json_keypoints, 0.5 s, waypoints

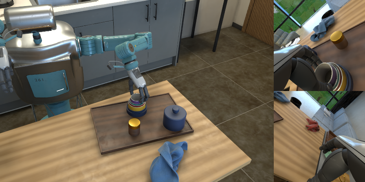R 459 -111 249, 0 0 -100, 100 0 0, 96, tips 15 -12 123, 21 106 124, 4 106 125. L 529 397 97, -1 -1 -100, -91 -41 1, 52, tips 15 -11 124, 21 -79 125, 4 -78 125. Base. Camera 1355 117 823, -74 25 -62, 31 95 1
{"right": {"points": [459.2, -111.4, 368.5, 401.2, -111.4, 248.6, 517.2, -111.3, 248.5], "thumb": [15.0, -12.0, 123.1], "index": [21.2, 105.6, 124.3], "middle": [4.0, 106.3, 125.3]}, "left": {"points": [529.7, 397.9, 216.9, 496.2, 382.2, 97.3, 561.9, 411.4, 96.6], "thumb": [15.2, -11.3, 124.4], "index": [21.0, -78.6, 125.1], "middle": [4.0, -77.9, 125.2]}, "base": [0.0, 0.0, 0.000]}

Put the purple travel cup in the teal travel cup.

{"right": {"points": [459.2, -111.4, 368.6, 401.1, -111.4, 248.6, 517.1, -111.4, 248.5]}, "left": {"points": [529.6, 397.7, 212.5, 496.4, 382.1, 92.8, 561.6, 411.1, 92.2], "thumb": [14.8, -10.6, 124.4], "index": [21.1, -79.1, 125.6], "middle": [4.0, -78.4, 125.6]}, "base": [0.1, 0.2, 0.000]}
